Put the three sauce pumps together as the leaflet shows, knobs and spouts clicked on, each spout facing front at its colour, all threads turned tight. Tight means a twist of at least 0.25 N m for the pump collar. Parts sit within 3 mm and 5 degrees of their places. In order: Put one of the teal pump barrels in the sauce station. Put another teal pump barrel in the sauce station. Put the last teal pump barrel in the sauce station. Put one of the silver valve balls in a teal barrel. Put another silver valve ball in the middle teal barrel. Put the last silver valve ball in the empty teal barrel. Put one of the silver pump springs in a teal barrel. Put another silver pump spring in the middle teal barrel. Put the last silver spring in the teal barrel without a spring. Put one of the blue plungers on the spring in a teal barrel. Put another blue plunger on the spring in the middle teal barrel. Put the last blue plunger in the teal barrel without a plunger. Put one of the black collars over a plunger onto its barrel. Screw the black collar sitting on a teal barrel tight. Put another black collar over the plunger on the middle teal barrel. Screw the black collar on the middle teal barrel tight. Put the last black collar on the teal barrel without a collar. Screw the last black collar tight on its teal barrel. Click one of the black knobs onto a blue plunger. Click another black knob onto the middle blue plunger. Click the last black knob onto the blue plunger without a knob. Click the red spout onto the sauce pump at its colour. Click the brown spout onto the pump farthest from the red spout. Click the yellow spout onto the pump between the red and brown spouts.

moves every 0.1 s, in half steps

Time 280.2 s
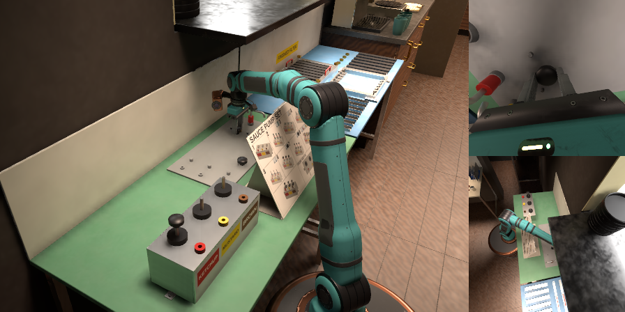C533 R511713627500600500451500413038

R501496497
hold
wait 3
R501480497
R500464496
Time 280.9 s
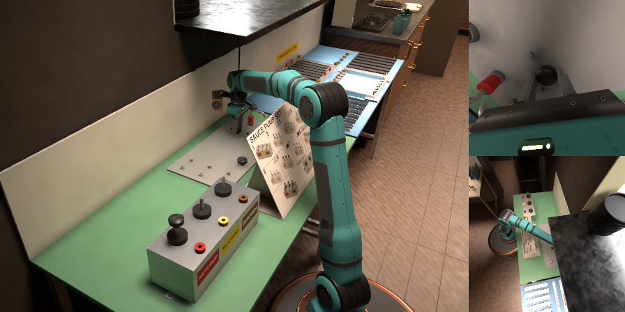C533 R511712627500600500451500413038

R498444485
R495432466
R491426434
R486422405
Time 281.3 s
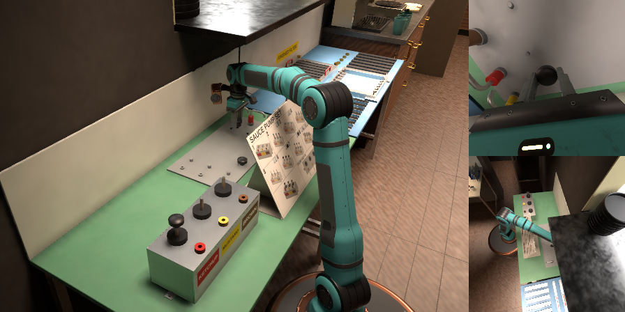C533 R510702621500600500451500413038

R482428382
R480432369
R480438365
R479444363
